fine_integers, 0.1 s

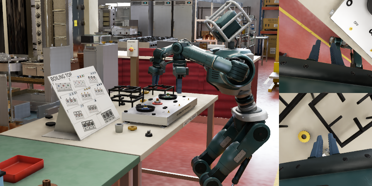R 437 -315 941, 9 -30 -95, -81 -57 10, 16. L 385 362 1013, 0 0 -100, 0 -100 0, 27. Base. Camera 687 2290 1362, -6 -98 -18, -100 6 0
43744,-31452,94071,25843,-13117,3153,1613,38495,36178,101273,31416,5,7,2672,0,0,0

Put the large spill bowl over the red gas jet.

44790,-36941,94072,24832,-15901,3917,1613,38519,36169,101236,31426,5,3,2728,-7,23,0
